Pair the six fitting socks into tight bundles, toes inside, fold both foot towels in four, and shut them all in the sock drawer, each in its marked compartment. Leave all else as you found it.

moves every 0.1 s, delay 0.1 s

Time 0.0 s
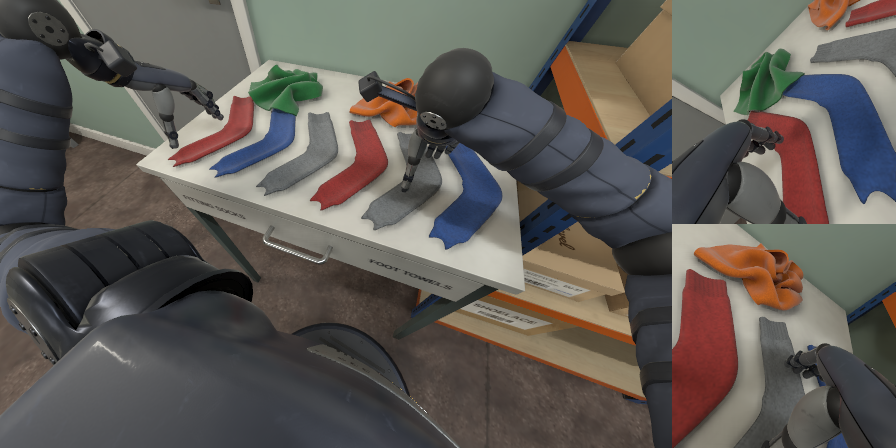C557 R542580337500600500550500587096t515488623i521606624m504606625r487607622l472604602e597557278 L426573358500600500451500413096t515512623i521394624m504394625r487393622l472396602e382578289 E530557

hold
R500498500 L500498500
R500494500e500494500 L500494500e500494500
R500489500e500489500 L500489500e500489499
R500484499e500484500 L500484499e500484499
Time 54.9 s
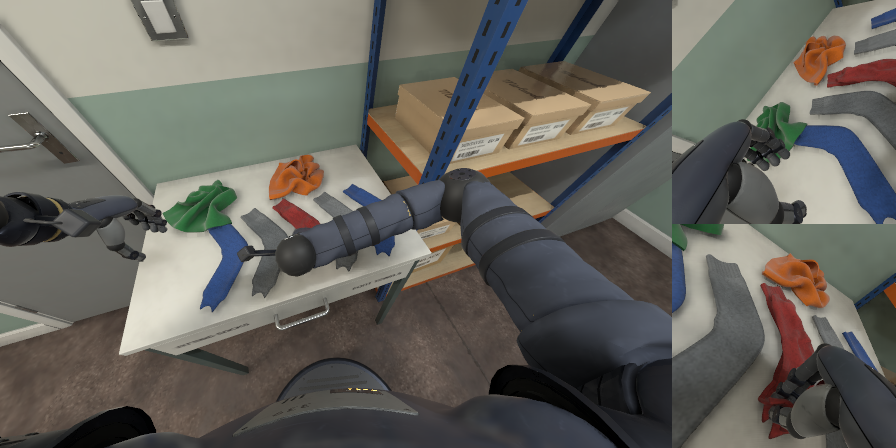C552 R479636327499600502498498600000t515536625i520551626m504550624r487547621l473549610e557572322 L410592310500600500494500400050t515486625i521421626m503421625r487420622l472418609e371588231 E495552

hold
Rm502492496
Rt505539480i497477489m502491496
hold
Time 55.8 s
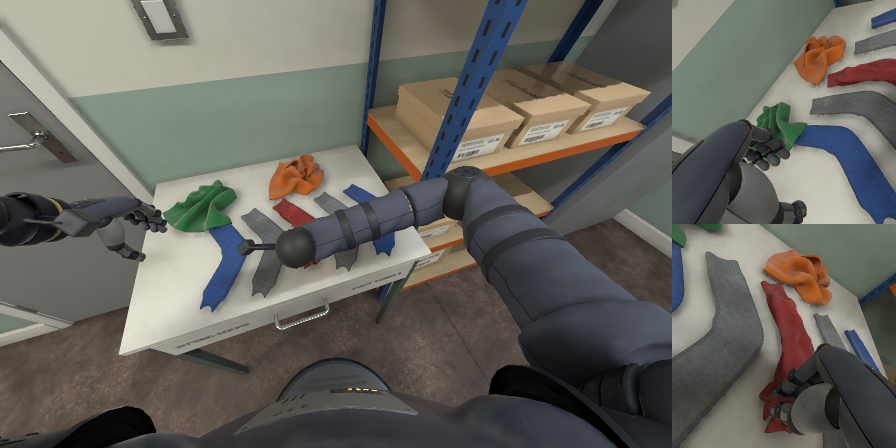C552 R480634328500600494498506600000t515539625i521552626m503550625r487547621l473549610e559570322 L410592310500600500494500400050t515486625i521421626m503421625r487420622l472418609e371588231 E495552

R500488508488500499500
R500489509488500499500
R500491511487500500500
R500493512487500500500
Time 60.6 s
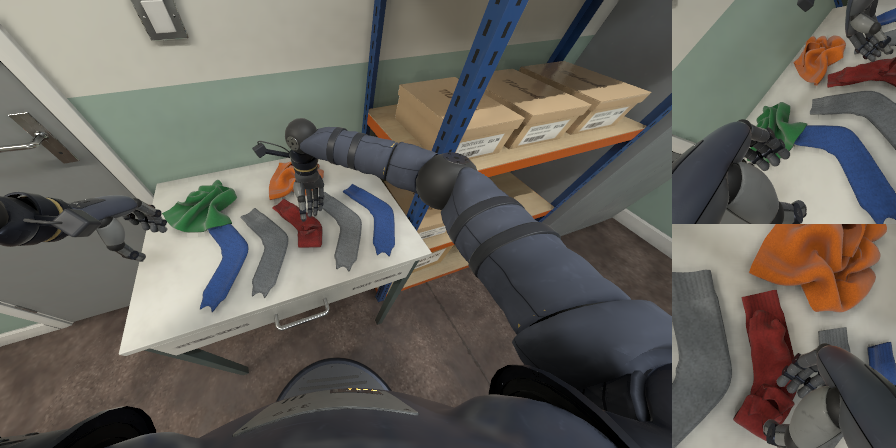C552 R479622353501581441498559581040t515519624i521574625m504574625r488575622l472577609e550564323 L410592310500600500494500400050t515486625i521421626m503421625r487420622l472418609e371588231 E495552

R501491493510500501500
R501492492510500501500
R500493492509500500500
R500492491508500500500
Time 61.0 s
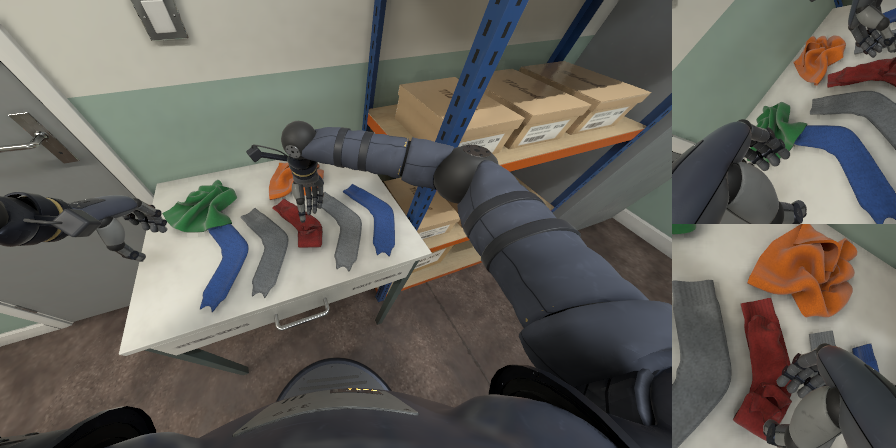C552 R479619351501589455498545589040t515519624i521574625m504574625r488575622l472577609e556561323 L410592310500600500494500400050t515486625i521421626m503421625r487420622l472418609e371588231 E495552

R500492491508500500500
R500494491507500500500
R500497494504500500500
hold
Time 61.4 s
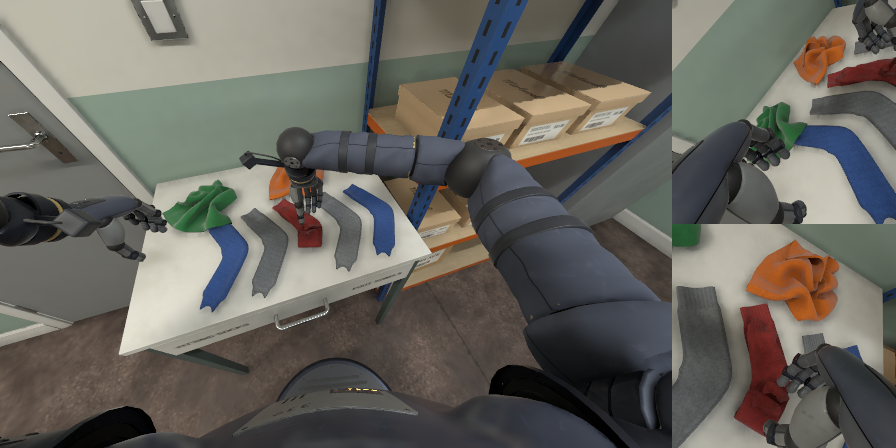C552 R479616347500594465498535594040t515519624i521574625m504574625r488575622l472577609e559559324 L410592310500600500494500400050t515486625i521421626m503421625r487420622l472418609e371588231 E495552

hold
hold
hold
R501500496504500500500t500499500i500501500m500501500r500501500l500501500
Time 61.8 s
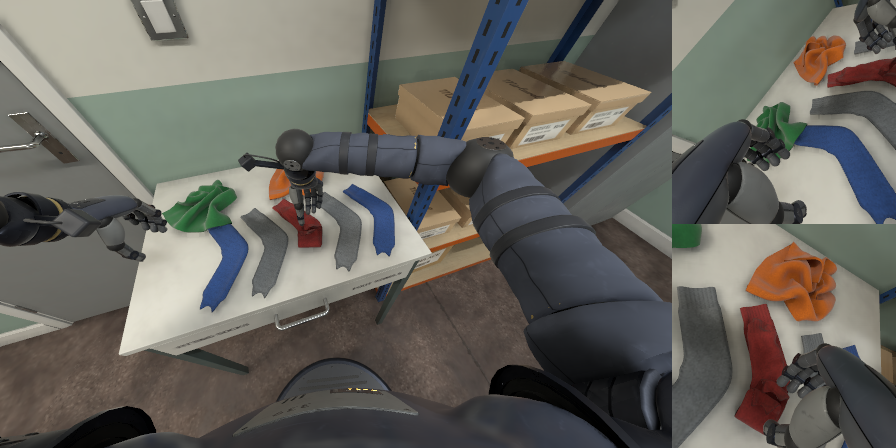C552 R479616347501594465498535594040t515519624i521574625m504574625r488575622l472577609e559559324 L410592310500600500494500400050t515486625i521421626m503421625r487420622l472418609e371588231 E495552

R502502493508499500500
R503504491509499500500
R503506490510500500500
R502510490511500500500
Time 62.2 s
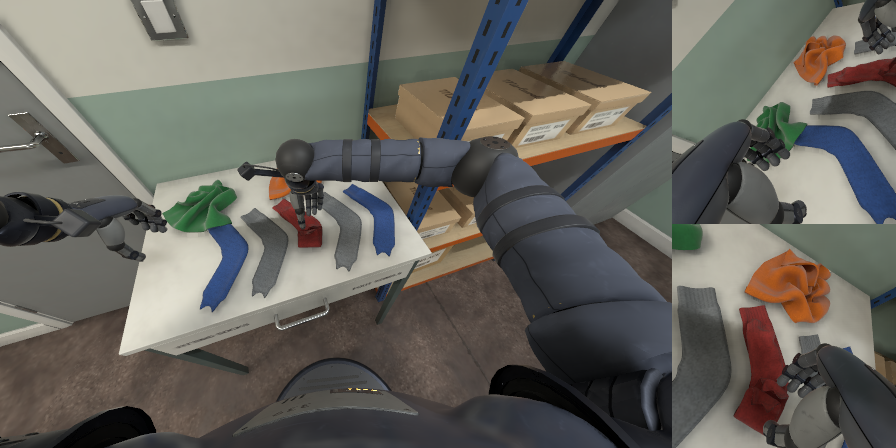C552 R480618345501597476497524597042t515518624i521575625m504575625r487576622l472578609e561559324 L410592310500600500494500400050t515486625i521421626m503421625r487420622l472418609e371588231 E495552

R502513491512499500500
R502515492512499500500
R501517492512499501500
R501519492510499501500
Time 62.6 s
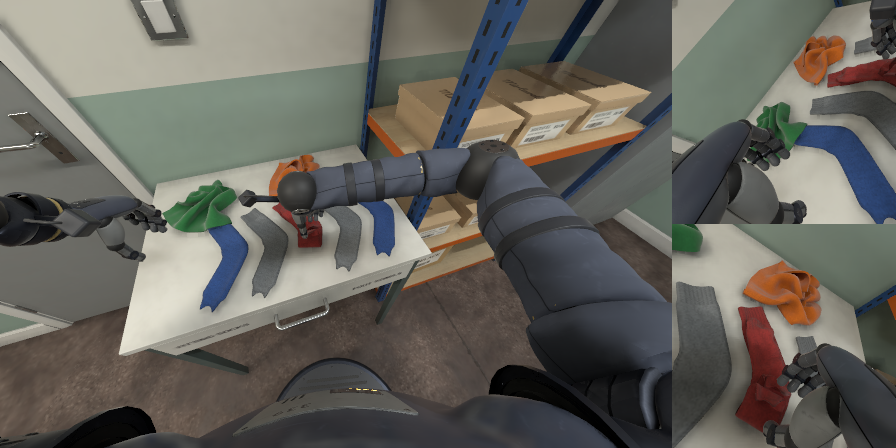C552 R481624342501600494496506600042t515518624i521575625m504575625r487576622l472578609e562561323 L410592310500600500494500400050t515486625i521421626m503421625r487420622l472418609e371588231 E495552

R501520493508500500500
R500522495507500500500
R500522496506500500500e495517497
R500513498504500500500
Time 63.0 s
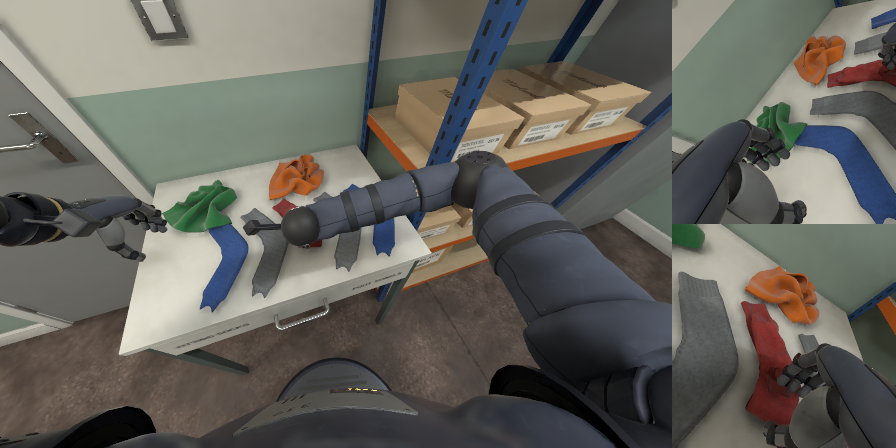C552 R481633340500600507496493600042t515518624i521575625m504575625r487576622l472578609e560567323 L410592310500600500494500400050t515486625i521421626m503421625r487420622l472418609e371588231 E495552

R500505499
hold
Rm500500501
hold
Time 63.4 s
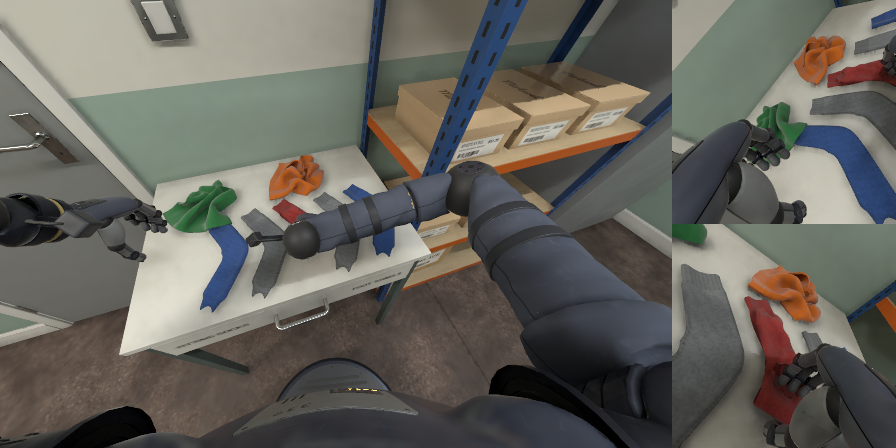C552 R481635339500600509496491600042t515518624i521575625m504575626r487576622l472578609e559569322 L410593310500600500494500400050t515486625i521421626m503421625r487420622l472418609e371589231 E495552

hold
R501501500
hold
R500502500
hold
Rm501500500
hold
R500502500
hold
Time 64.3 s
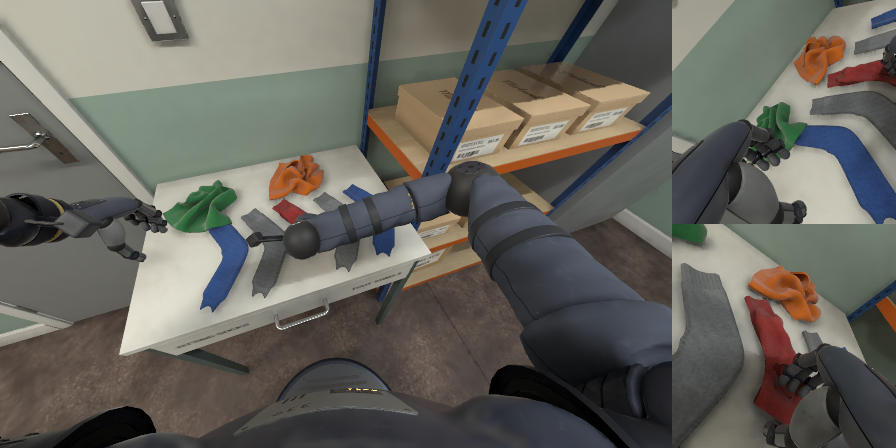C552 R481636340500600509496491599042t515518624i522575625m505575625r487576622l472578609e559569322 L410593310500600500494500400050t515486625i521421626m503421625r487420622l472418609e371589231 E495552

Ri501501500
hold
Ri501500500m500499500r500499500l500499500
R500501499t500504500i500495500m499495500r500495500l500495500
R500501499499500500500i499495500r500495500
Rt500504500i499495500m500495500r500495500l500495500
R500502499498500500500t500503500i500495500m500495500r500495500l500495500
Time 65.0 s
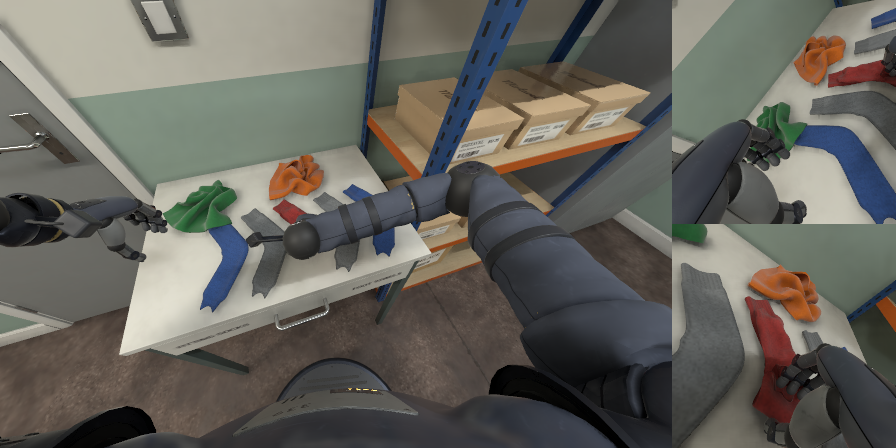C552 R481636339500600509496491600034t515522624i521571625m504571625r488570622l472572609e559569322 L410593310500600500494500400050t515486625i521421626m503421625r487420622l472418609e371589231 E495552

R500502498t500503500i500495500m500495500r500495500l500495500
R501502498t500503500i500495500m500496500r500494500l500495500
Rt500503500i500495500m500496500r500494500l500495500
R501503498498500500500t500503500i500495500m500496500r500494500l500494500
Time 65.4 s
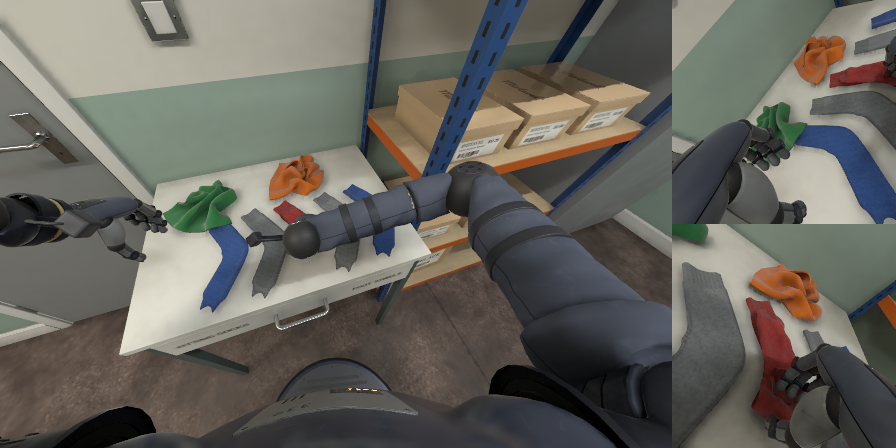C552 R481636339500600508496492600026t515525624i521565626m504566625r488563622l472566609e559569322 L410593310500600500494500400050t515486625i521421626m503421625r487420622l472418609e371589231 E495552

Rt500504501i500494500m500496501r500494500l501494500
R500502498498500500500i500494500m500496501r500494500l501494500
Rt500505500i500494500m500496501r500494500l500494500
R500503498t500507499i500493499m500495500r500494500l500495500
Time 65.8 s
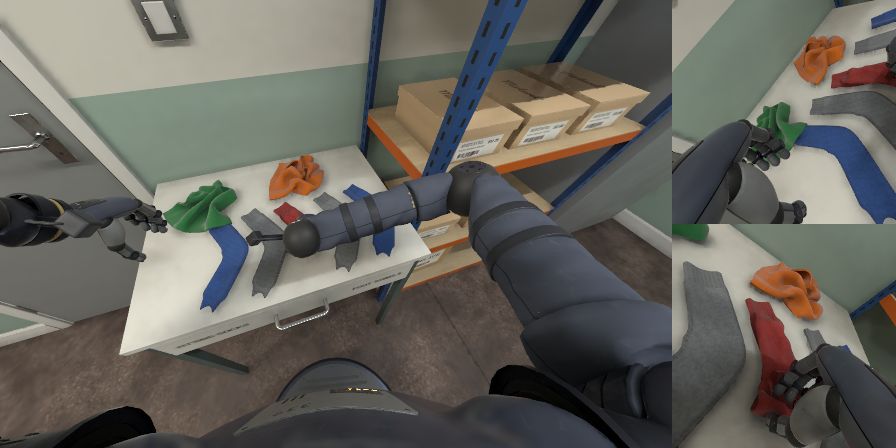C552 R481635339500600506496494600016t515528625i521559626m504560625r487555622l472558609e560569322 L410593310500600500494500400050t515486625i521421626m503421625r487420622l472418609e371589231 E495552

R500503498498500500500t500507499i500493499m500495500r500494500l500494500
Rt500506500i500493500m500495500r500494500l500494500
R501503498t500506500i500494500m500495500r500495499l500494500
R501503498498500500500t500507499i500492498m500495500
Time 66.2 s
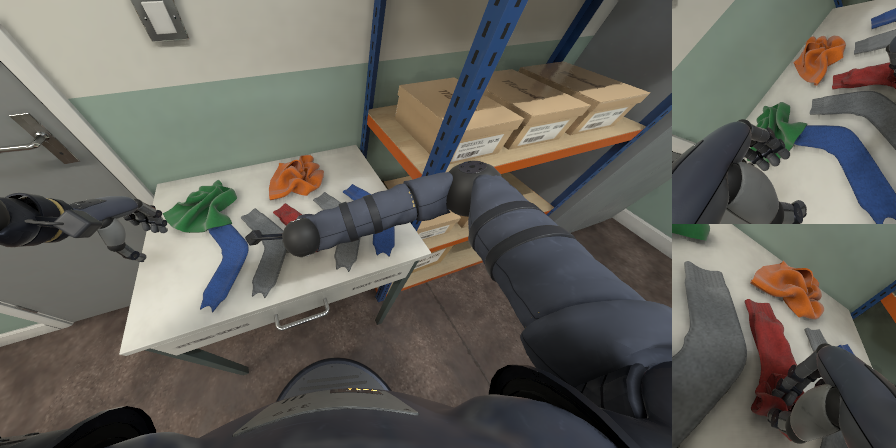C552 R481635338500600505496495600007t515533625i521554627m504556625r487548622l472550610e560569322 L410593310500600500494500400050t515486625i521421626m503421625r487420622l472418609e371589231 E495552

Rt500509499m500497500
Rt500513496i499492497m500498499
Rt502527490i498485494m501494497
R501503499t504539481i497478490m501490495
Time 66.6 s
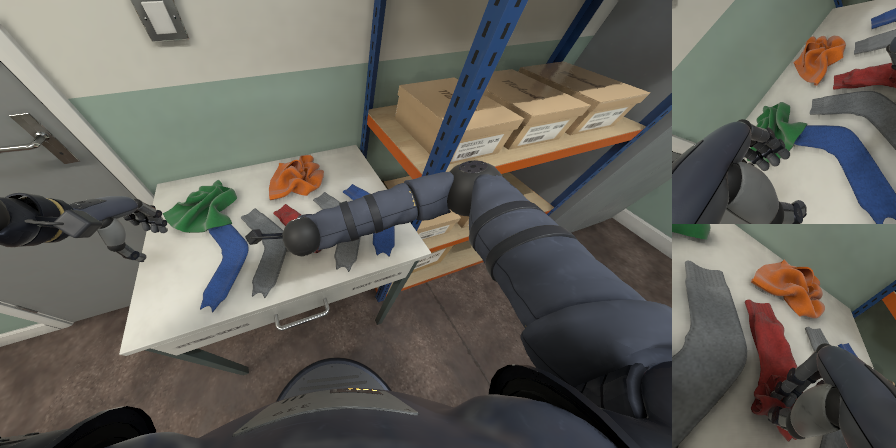C552 R481635338500600504496496600003t515535625i523551626m504554625r487547621l472549610e560569322 L410593310500600500494500400050t515486625i521421626m503421625r487420622l472418609e371589231 E495552

Rt505539480i496478489
R500502499m500490495
Rt505539480i497478489
hold
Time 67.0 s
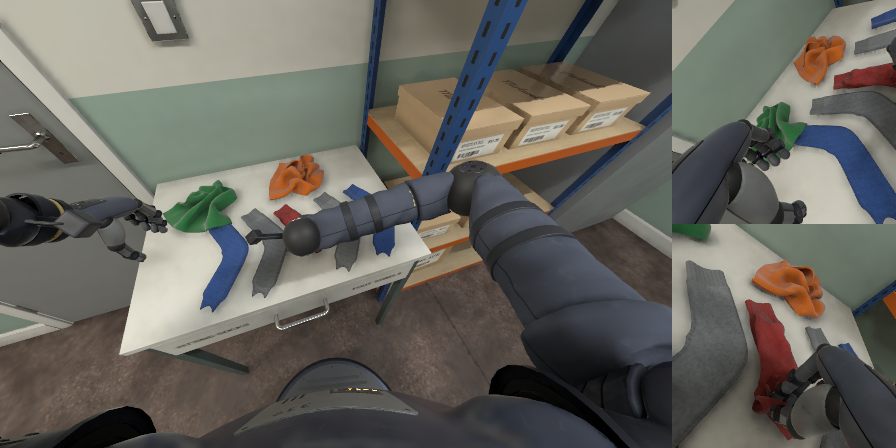C552 R481635338500600504496496600001t514536625i521551626m503553625r487547621l472549610e560569322 L410593310500600500494500400050t515486625i521421626m503421625r487420622l472418609e371589231 E495552

hold
R501500500498498499500
R501496501496496499500
R500493503494494499500
R500491504493492499500
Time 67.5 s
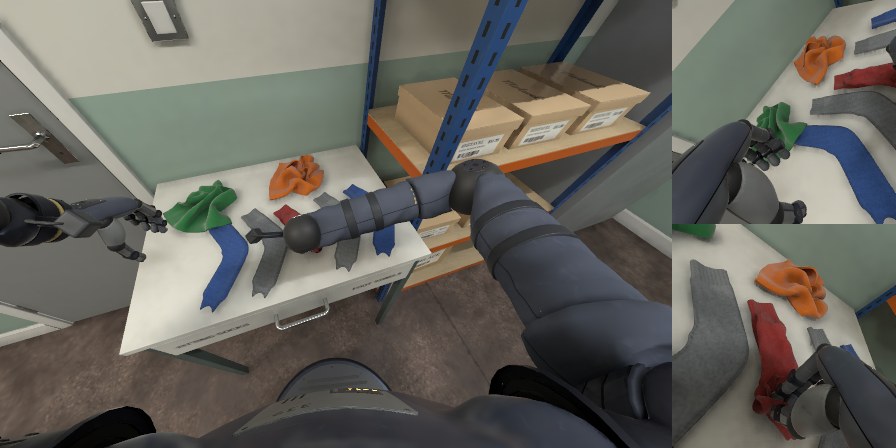C552 R481634338501600500492500600001t514536625i521551626m503553625r487547621l472549610e562567323 L410593310500600500494500400050t515486625i521421626m503421625r487420622l472418609e371589231 E495552

R500490505492492499500
R499490506492492499500
R499490508492492498500
R499491509491491498500
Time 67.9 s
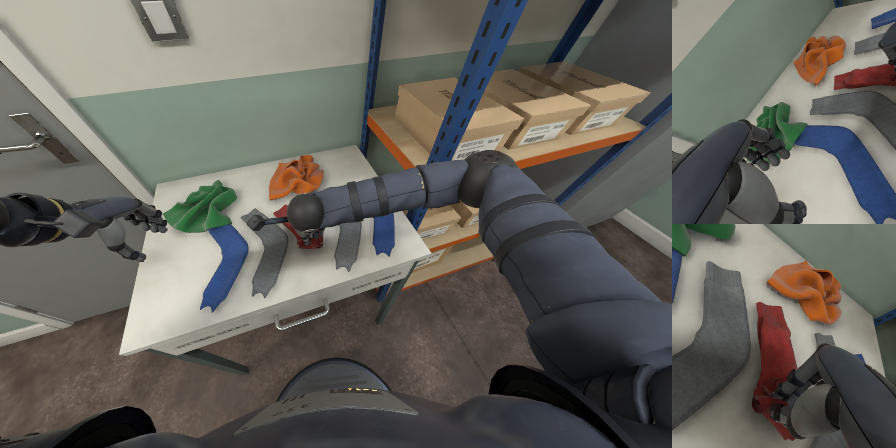C552 R480630339503599488480512597001t514536625i521551626m503553625r487547621l472549610e564563323 L410593310500600500494500400050t515486625i521421626m503421625r487420622l472418609e371589231 E495552

R499492511491491498500
R499492514491491497500
R498493516491490497500
R497495517491490497500
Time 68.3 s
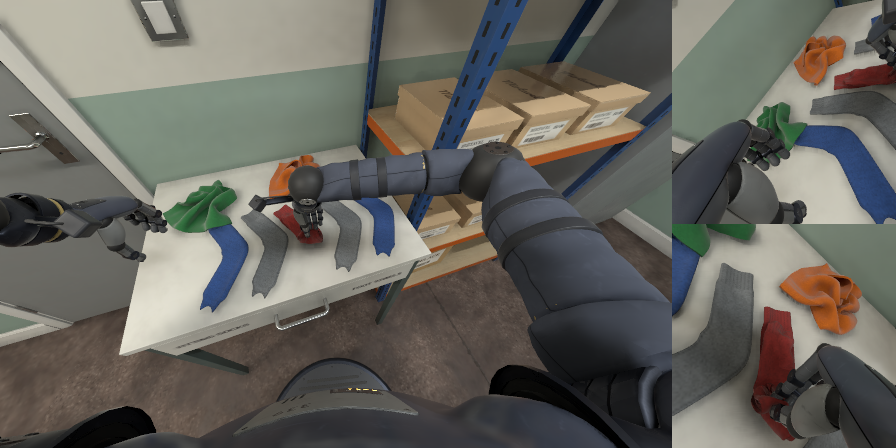C552 R480627344510596475468527591000t515537625i521551626m503553625r487547621l472549610e563560323 L410593310500600500494500400050t515486625i521421626m503421625r487420622l472418609e371589231 E495552

R495498517491490497500
R493501515491491496500
R490503512492491496500
R488505511492491495500
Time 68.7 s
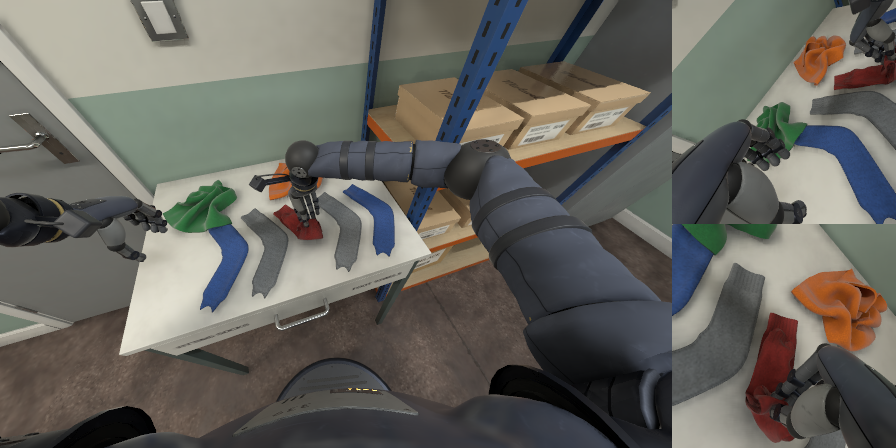C552 R478626351520591464457541581000t515537625i521551626m503552624r487547621l472549610e554560323 L410593310500600500494500400050t515486625i521421626m503421625r487420622l472418609e371589231 E495552

R488507509493491495500m502491496
R490507507494491496500
R493508506495491497500
R495511505495491497500
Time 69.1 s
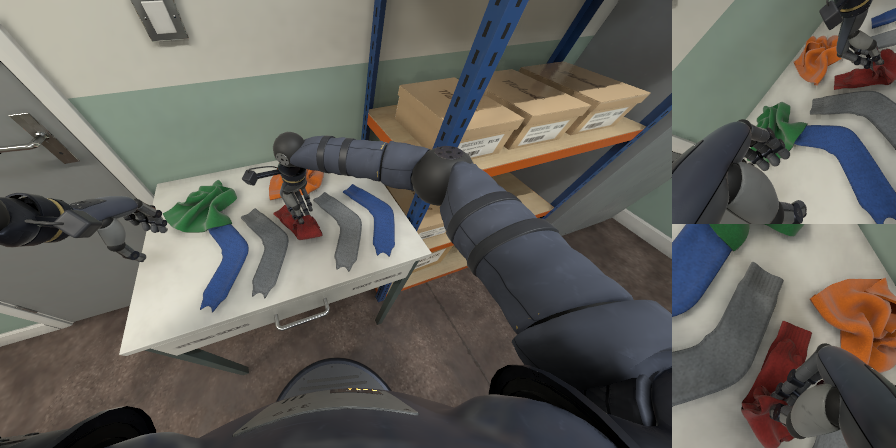C552 R474628354531585458450552569000t515537625i521551626m504552625r487547621l472549610e541563322 L410593310500600500494500400050t515486625i521421626m503421625r487420622l472418609e371588231 E495552

R496513504496491496500
R496512503497492497500
R497509502498494498500
hold
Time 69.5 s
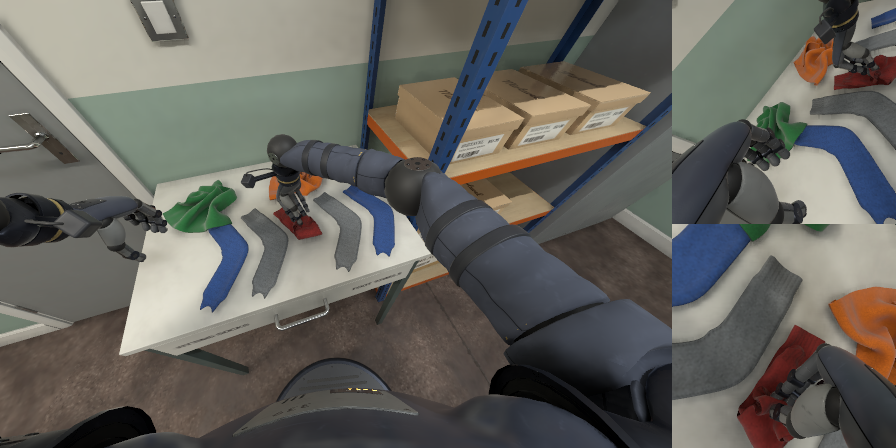C552 R472634356540581458444559559000t515537625i521551626m504552625r487547621l472549610e531566318 L410593310500600500494500400050t515486625i521421626m503421625r487420622l472418609e371588231 E495552

hold
hold
hold
hold
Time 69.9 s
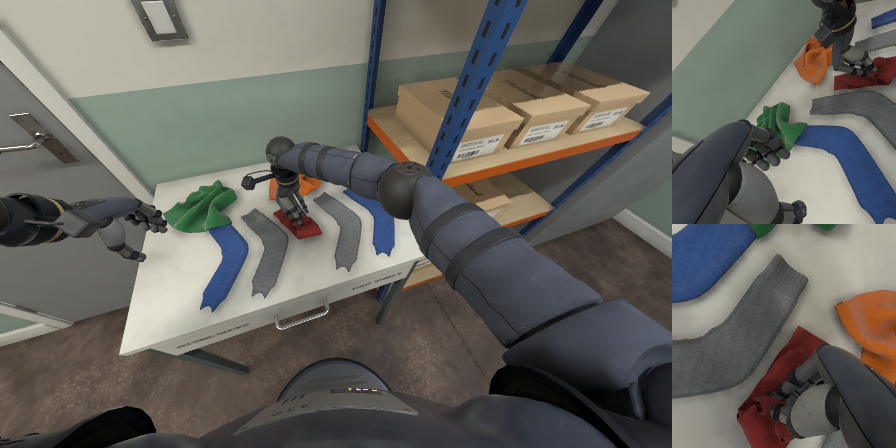C552 R472634356541581458444559558000t515537625i521551626m504552625r487547621l472549610e531566318 L410593310500600500494500400050t515486625i521421626m503421625r487420622l472418609e371589231 E495552

hold
R502497498
R503494497t503531486i498483492m501495497r500504501l499504500
R503492497t501509496i500503500m500508500r499515502l497514501
R501491498500500501500t499487500i499517501m500515500r499523501l498524501
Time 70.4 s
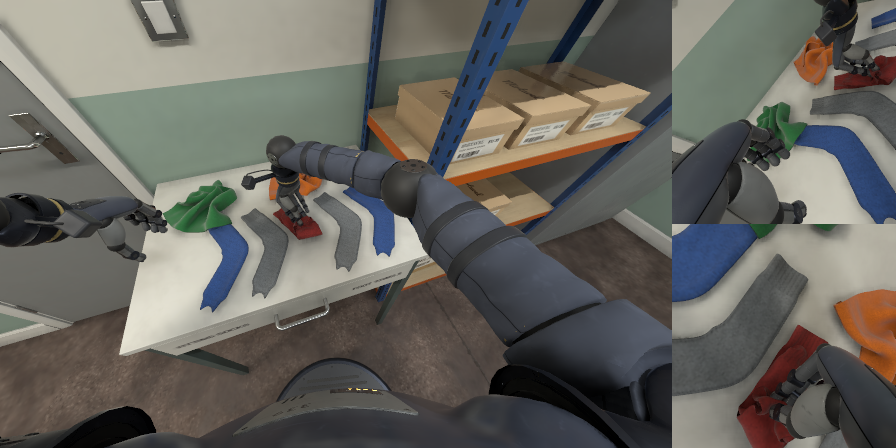C552 R473632356541581458444559558000t516537625i522552626m504553625r487550622l472551610e533565319 L410593310500600500494500400050t515486625i521421626m503421625r487420622l472418609e371589231 E495552

R499490501502500502500t499480500i499520500m500519500r500522499l501521500
R496490504503500503500t500479500i499518499m500516500
R495490505503500504500t500491500m500508501r501506499l502506499
R496490505504500504500i500503499l501503499
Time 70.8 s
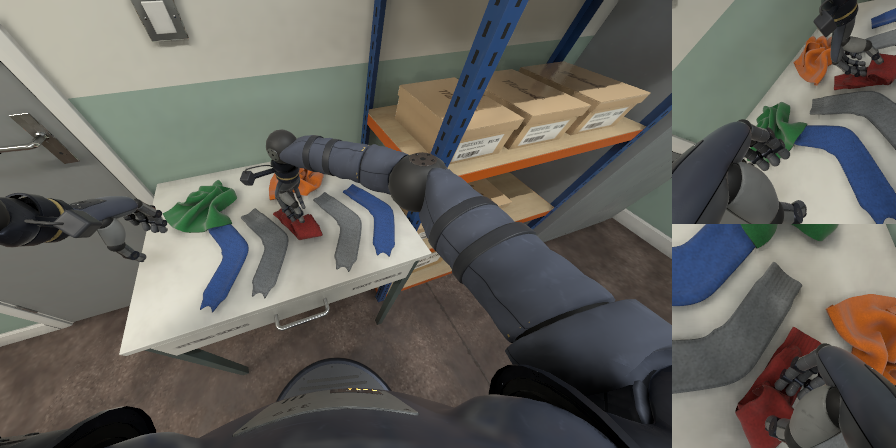C552 R472628356538584461442555560040t515519624i521573626m504574625r487574621l472575610e536563320 L410593310500600500494500400050t515486625i521421626m503421625r487420622l472418609e371589231 E495552

R498489503505500504500t500501500
R500489500506500506500t500501500m500499500
R502489498506500507500
R503489498507500507500
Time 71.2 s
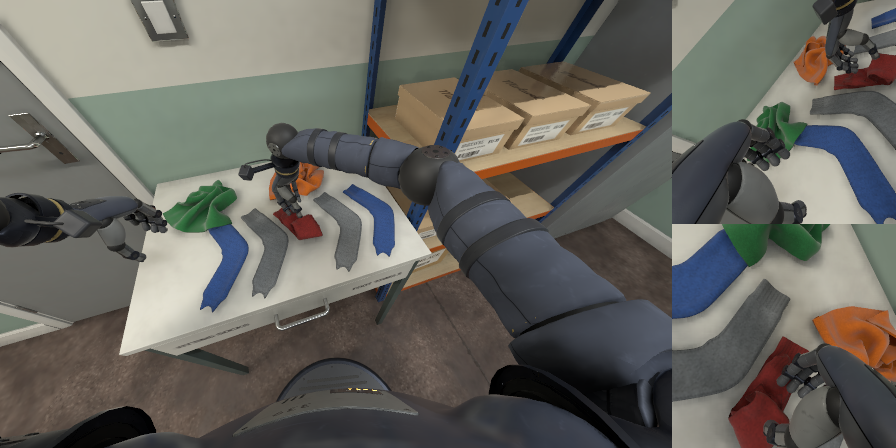C552 R471624357532589468438545564041t515519624i521574625m504575626r488575621l472577609e544560322 L410593310500600500494500400050t515486625i521421626m503421625r487420622l472418609e371589231 E495552

R503489497507500507500
R504489495506500506500
R505490495506500506500
R505491495506501506500
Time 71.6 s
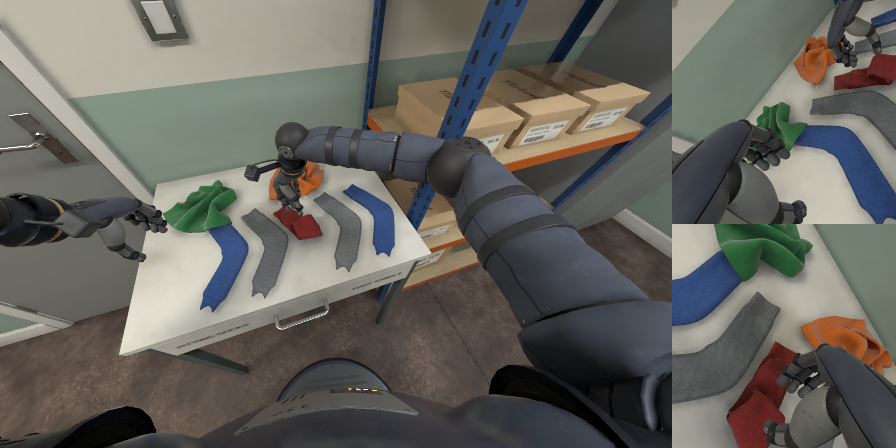C552 R472619356522595477434532568040t515519624i521574625m504574626r488575621l472577609e554558324 L410593310500600500494500400050t515486625i521421626m503421625r487420622l472418609e371589231 E495552

R506492495505501505500
R505492494504500504500
R503495496503499503500
hold
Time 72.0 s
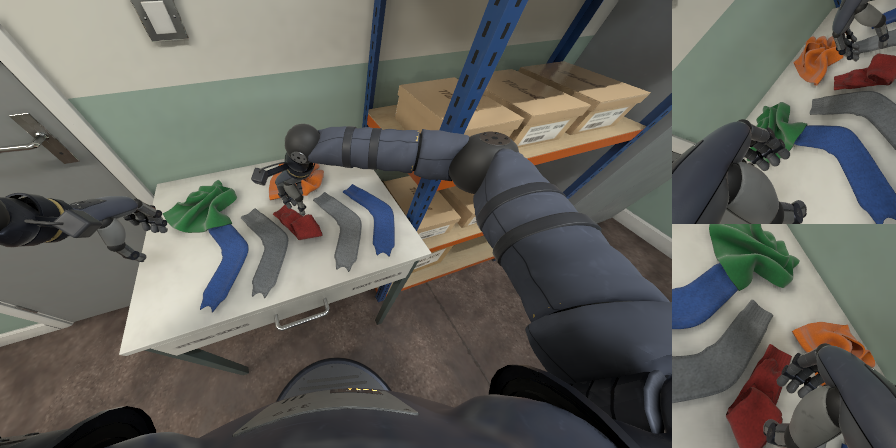C552 R474616354515598485432522570040t515519624i521574625m504574626r488575621l472577609e561557324 L410593310500600500494500400050t515486625i521421626m503421625r487420622l472418609e371589231 E495552

hold
R503501498501504500500t500499500i500501500m500501500r500501500l500501500
R505501494502507502500
R507502493503509503500
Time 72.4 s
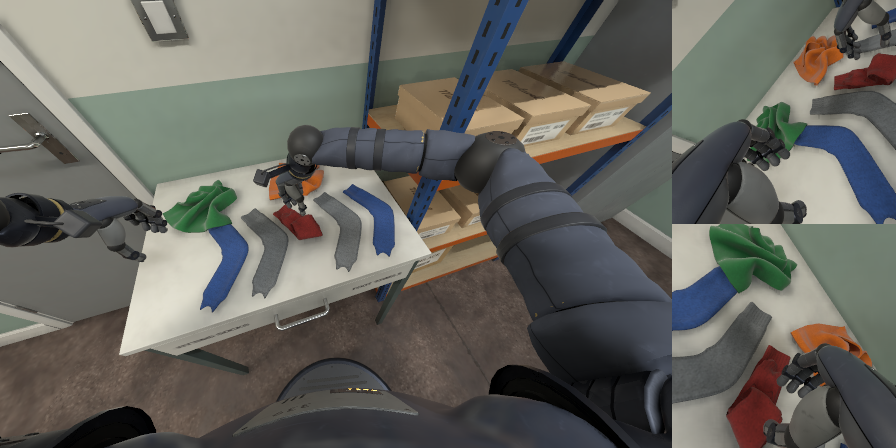C552 R475616354514598486434520573041t515519624i521575625m504575626r488575621l472577609e563556323 L410593310500600500494500400050t515486625i521421626m503421625r487420622l472418609e371589231 E495552

R507504492504510503500
R506507492504510502500
R505509493505510502500
R505511493505511503500
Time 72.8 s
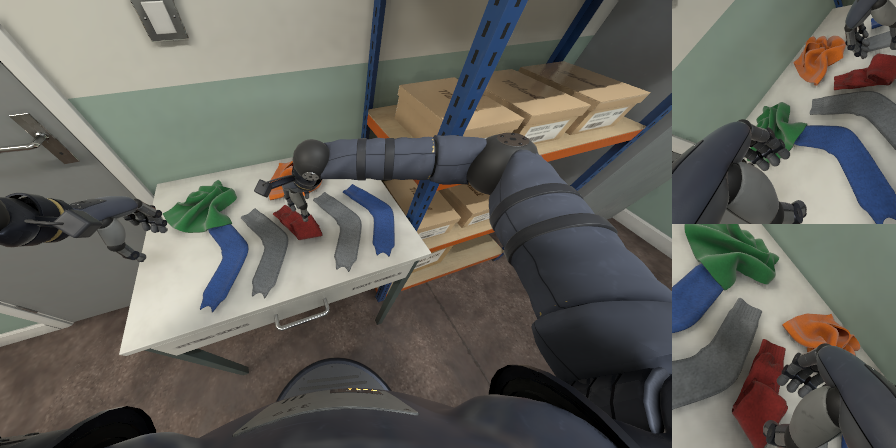C552 R477618351508599490445512583042t515518624i521575625m504575626r487576621l472578609e567558323 L410593310500600500494500400050t515486625i521421626m503421625r487420622l472418609e371589231 E495552

R505512493504512503500
R505514494504511503500
R504515495505510503500
R502517495506508503500
